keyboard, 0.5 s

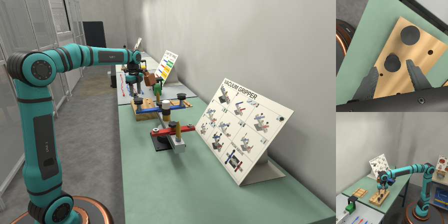R -211 395 1172, 0 100 0, 52 0 85, 54. Camera 513, -1 41 91, 100 2 0

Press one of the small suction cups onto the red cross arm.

> f26 w1 x4
